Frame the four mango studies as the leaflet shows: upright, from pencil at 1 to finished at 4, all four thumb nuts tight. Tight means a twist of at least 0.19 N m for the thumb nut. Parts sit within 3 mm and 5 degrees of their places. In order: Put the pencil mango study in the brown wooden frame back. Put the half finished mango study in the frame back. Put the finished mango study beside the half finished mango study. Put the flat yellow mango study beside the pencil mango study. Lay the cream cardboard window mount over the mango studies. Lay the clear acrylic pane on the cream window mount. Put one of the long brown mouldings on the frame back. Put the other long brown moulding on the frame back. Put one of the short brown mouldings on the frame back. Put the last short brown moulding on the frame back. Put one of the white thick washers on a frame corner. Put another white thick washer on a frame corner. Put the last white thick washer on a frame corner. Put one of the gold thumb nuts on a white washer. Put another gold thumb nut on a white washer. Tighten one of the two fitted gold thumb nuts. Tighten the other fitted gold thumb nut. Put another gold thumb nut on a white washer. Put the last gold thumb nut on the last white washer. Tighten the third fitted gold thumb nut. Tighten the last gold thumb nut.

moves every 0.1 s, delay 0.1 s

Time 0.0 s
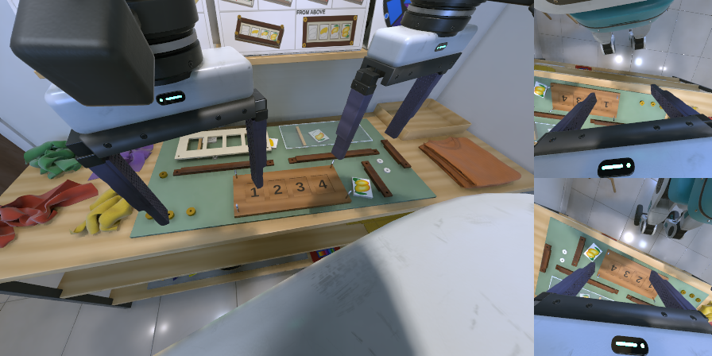C550 R550561318500600500410500456128e619507290 L483561287500600500410500456128e414512264 E474550

hold
E511498
E536494
E566489
E587485
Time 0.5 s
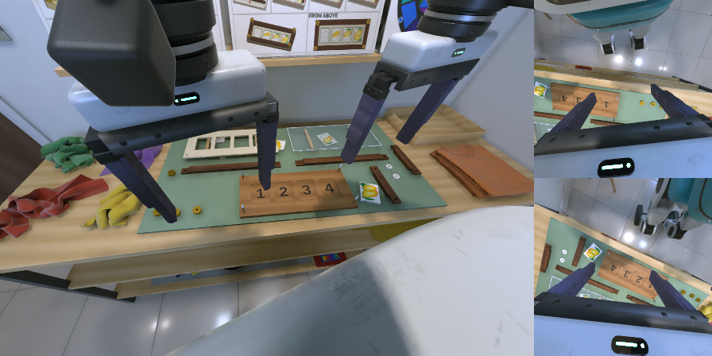C550 R557561314500600500407500464128e623507280 L487561288500600500407500464128e417513270 E479550

E588485
E567488
hold
hold
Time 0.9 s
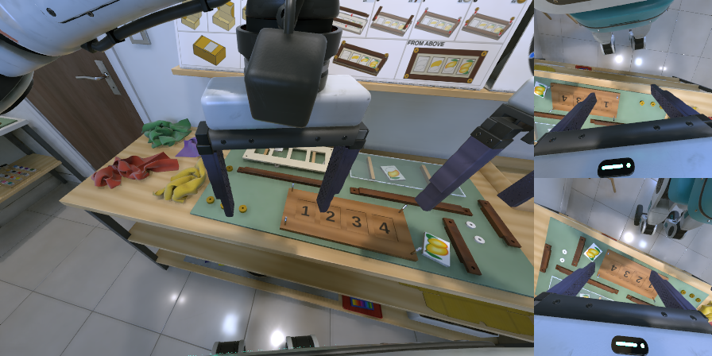C546 R582562290500600500400500497128e632508236 L507562289500600500400500497128e435514296 E498546

hold
hold
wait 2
L499500500500499500462
L492501503500492500500e489490495
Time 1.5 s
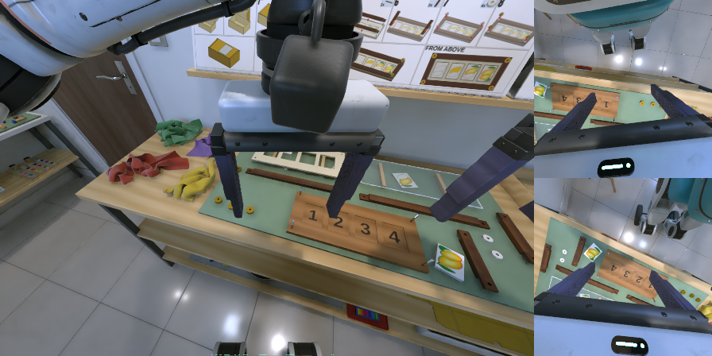C546 R584562287500600500400500500128e632508232 L509562289500600500400500500128e437514298 E500546

L483503506500483500500e478486492
L470504511500469500500e466492491
L460506516500457500500e457498490
L455507518500453500500e454500487
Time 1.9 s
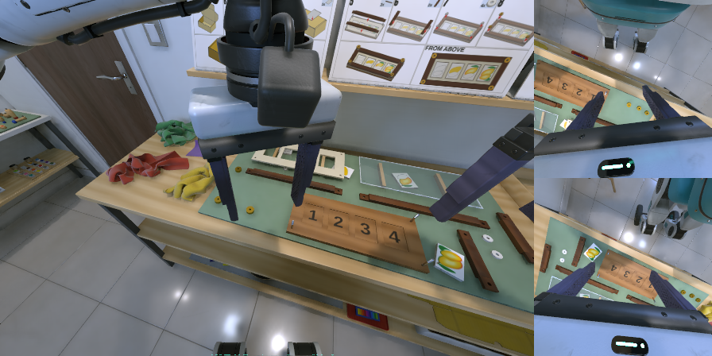C546 R584562287500600500400500500128e632508232 L500563293500600500406500466090e428510296 E500546

L455507517500453500500e456501485
L456507516500452500500e459502482
L455507516500452501500e461502480
L454507517499452501500e463504479
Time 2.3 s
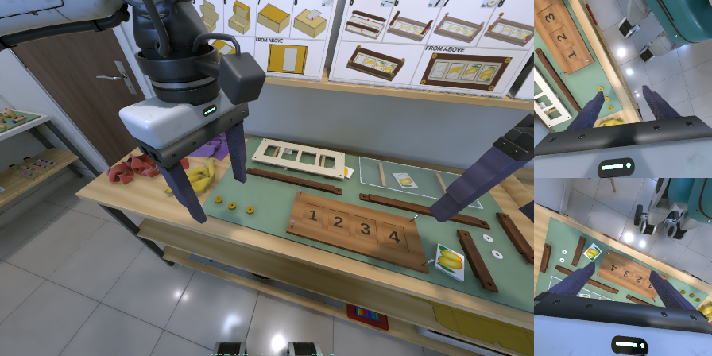C546 R584562287500600500400500500128e633508232 L480567300501600500453501412090e409511289 E500546

L454507518500451500500
L454507518500451500500
L455507517500452501500
L455507517500452501500
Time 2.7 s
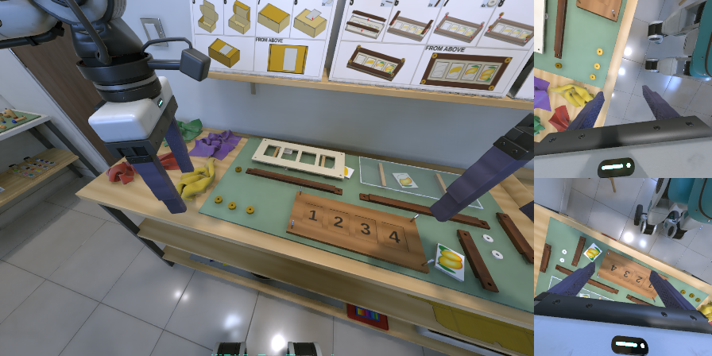C546 R584562288500600500400500500128e633508232 L460570308501600500524499403090e393514280 E500546

L455506517500453501500e479505479
L455506517500453501500e481504479
L457506517500454501500
L466506513500464501500
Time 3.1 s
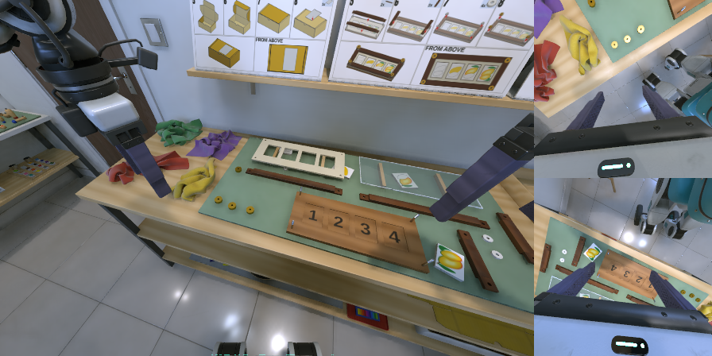C546 R584562288500600500400500500128e633508232 L441573315501600500582499443090e383517270 E500546

L478504508501476501500
L490501504501488501500
hold
hold
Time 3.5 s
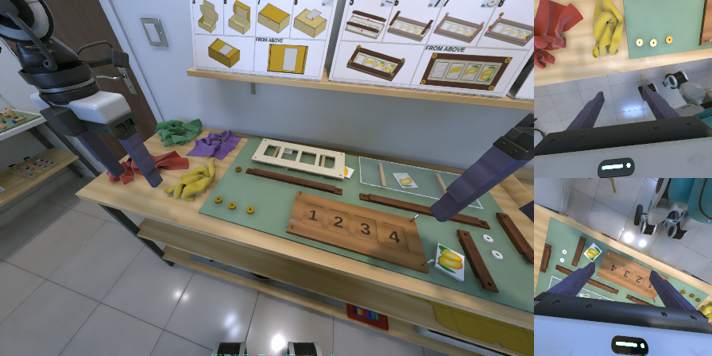C546 R584562288500600500400500500128e633508232 L432574318500600500596500471090e379519266 E500546

hold
L500500500
R501500500500502500500
R502500500500504501500
R504500501501507502500
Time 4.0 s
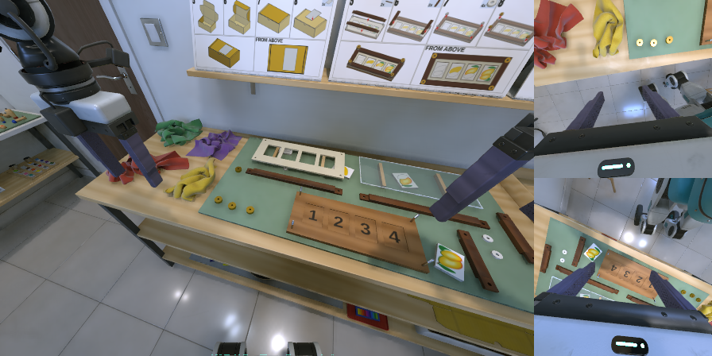C546 R584562287500600500400500502128e633508232 L432574318500600500596500471090e380519266 E500546

R505501501501510502500e503505494
R507502501500513503500e503505492
R507502501500516504500e504509492
R508502502500518504500e505511492
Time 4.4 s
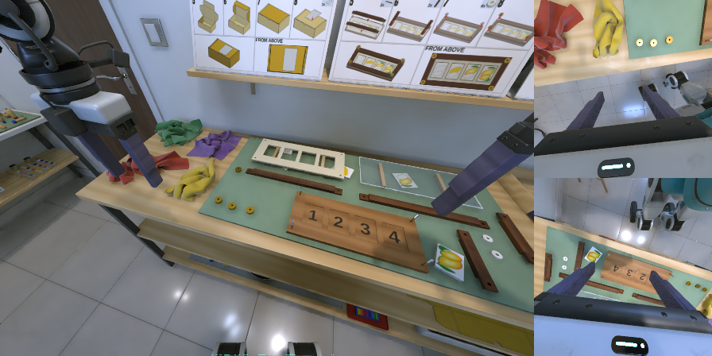C546 R586563288496600501401496516128e634511229 L433574318500600500596500471090e380519266 E500546

R508503502500520505500e505512491
R508504502500522506500e505515491 L500500500
R507505503499524506500e506518493
R506507504498526507500e505518495
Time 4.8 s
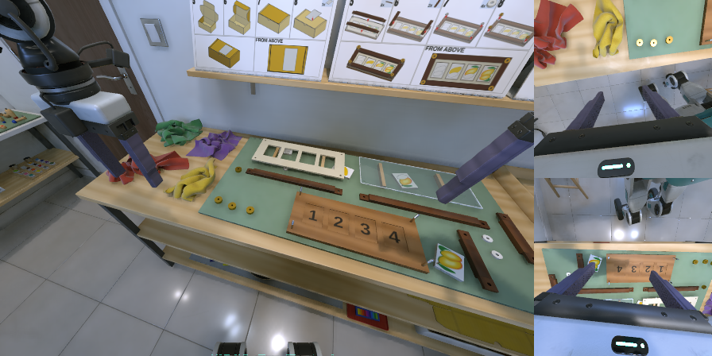C546 R589564289489599504411488545128e636517226 L433574318500600500596500471090e380519266 E500546

R504508504497526508500e505520496
R502509505496526509500e505522498
R500510506495527509500e504522501
R498510508494527509500e504524504
